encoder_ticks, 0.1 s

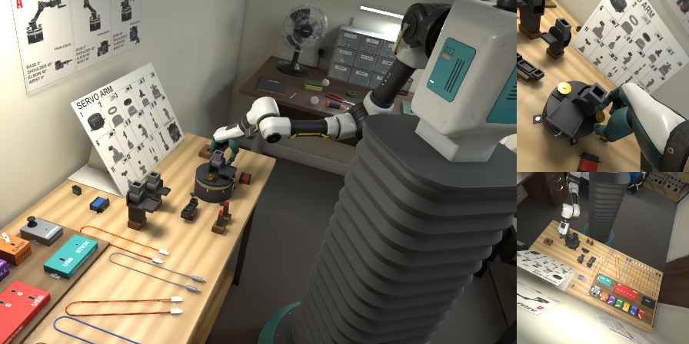R joints -7 19 96 -3 -58 36, 408 -391 96, 0 -3 -100, 89 -46 2, 17, tips 13 24 124, 18 67 125, 6 45 74, -10 40 66, -21 40 59. Torso joints 450. Base. Camera 687 617 758, -32 -77 -55, -95 27 17
1971,2269,3145,2010,1391,2452,17,13,24,124,18,67,125,6,45,74,-10,40,66,-21,40,59,450,0,0,2048

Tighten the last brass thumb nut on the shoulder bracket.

1971,2269,3145,2010,1391,2453,10,-1,30,124,31,62,125,6,45,74,-10,40,65,-21,40,59,450,0,0,2048
